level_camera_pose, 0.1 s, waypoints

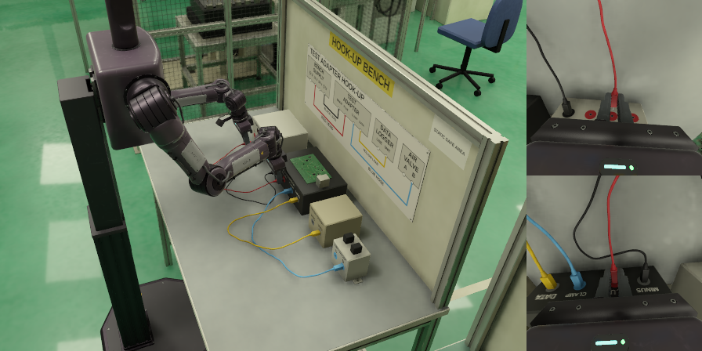R 62 1179 1492, 18 98 7, -36 0 93, 11. L -65 1176 1740, 19 98 8, -37 0 93, 11. Base. Camera 1237, 0 61 79, 100 0 0
R516795623518598507464500593011 L484794685519598508463500593011 B500500500

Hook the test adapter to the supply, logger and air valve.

R518795624519598507464500593000 L484794685519598508463500593000
